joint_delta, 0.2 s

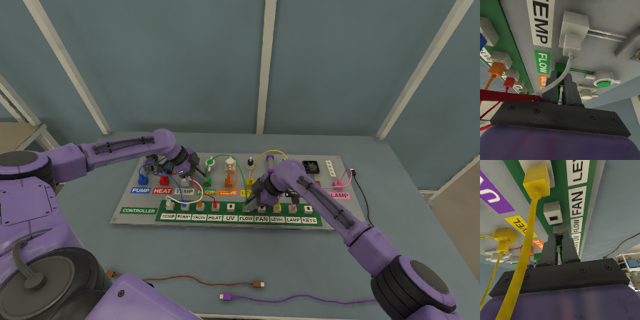R joints 63 -6 102 53 -69 -82 -40, 482 177 52, -20 48 -86, -91 -41 -2, 15. L joints 80 77 75 89 -45 -58 -54, 508 384 53, 23 -46 -86, 91 42 1, 15. Torso joints 736. Base. Camera 115 32 692, 61 31 -73, 45 -89 0

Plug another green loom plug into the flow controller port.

R511500492507508487518485 L512504496509491484522485 T498 B500500500
